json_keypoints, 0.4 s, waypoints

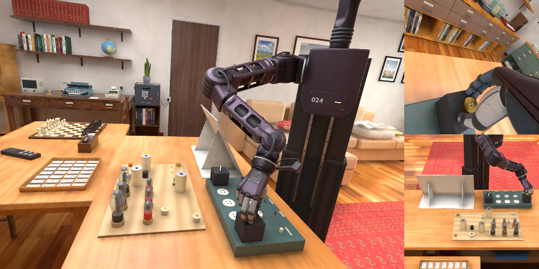R 498 -125 908, 0 0 -100, 99 -16 0, 31, tips 12 18 104, 19 61 105, 5 61 105, -8 33 52, -18 33 47. Base. Camera 1006 -31 1259, -85 -44 -28, -48 87 8
{"arm": {"points": [497.7, -125.8, 1028.2, 472.5, -121.4, 908.3, 522.6, -129.5, 908.2], "thumb": [12.1, 17.9, 104.4], "index": [19.5, 61.3, 104.9], "middle": [5.5, 61.2, 105.1], "ring": [-7.8, 33.3, 51.9], "little": [-18.1, 32.7, 47.5]}, "base": [0.0, 0.0, 0.000]}

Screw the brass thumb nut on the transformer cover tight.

{"arm": {"points": [496.7, -126.6, 1028.5, 477.6, -132.8, 908.5, 516.4, -119.7, 908.6], "thumb": [12.5, 20.3, 104.2], "index": [20.0, 54.6, 104.9], "middle": [5.5, 52.6, 105.1], "ring": [-8.8, 33.3, 56.0], "little": [-18.1, 32.8, 49.8]}, "base": [0.4, -0.1, 0.000]}
